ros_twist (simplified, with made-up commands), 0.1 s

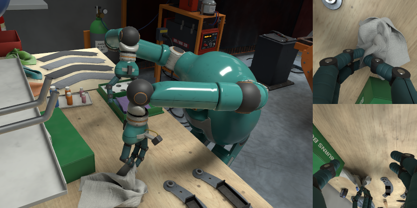R 519 -30 158, 23 25 -94, -93 33 -15, 89, tips 0 -54 145, 12 53 146, -12 53 147. L 641 213 98, 8 1 -100, 95 30 7, 0, tips 0 6 143, 12 -8 146, -12 -8 145. Base. Camera 978 697 654, -56 -66 -51, -79 61 7

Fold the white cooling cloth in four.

right_twist: {linear: {x: -0.008, y: -0.009, z: 0.002}, angular: {x: 0.14, y: 0.04, z: 0.09}}
right_gripper: {position: 0.090}
right_thumb: {thumb_x: 0.000, thumb_y: 0.000, thumb_z: 0.000}
right_index: {index_x: 0.000, index_y: 0.000, index_z: 0.000}
right_middle: {middle_x: 0.000, middle_y: 0.000, middle_z: 0.000}
left_twist: {linear: {x: 0.000, y: 0.002, z: 0.044}, angular: {x: -0.06, y: -0.10, z: 0.00}}
left_gripper: {position: 0.000}
left_thumb: {thumb_x: 0.000, thumb_y: 0.000, thumb_z: 0.000}
left_index: {index_x: 0.000, index_y: 0.000, index_z: 0.000}
left_middle: {middle_x: 0.000, middle_y: 0.000, middle_z: 0.000}
cmd_vel: {linear: {x: 0.000, y: 0.000}, angular: {z: 0.00}}
